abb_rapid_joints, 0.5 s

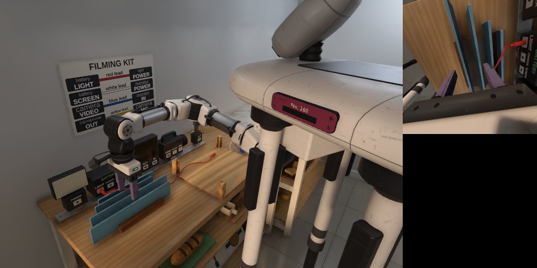R joints -18 101 -82 105 102 -95 10, 389 459 112, 0 0 -100, 91 42 0, 62. Torso joints 546. Base. Camera -280 520 606, 82 -40 -42, -43 -90 1
MoveAbsJ [-18.3,100.7,-82.1,105.0,102.3,-94.6,9.6], vmax, fine, tool0;
g_MoveTo 61.9;
Set_torso [546.0];
Set_base [0.0,0.0,0.0];

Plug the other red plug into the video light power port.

MoveAbsJ [-18.4,100.4,-82.4,105.0,101.9,-94.4,9.7], vmax, fine, tool0;
Set_base [-0.1,0.0,0.0];
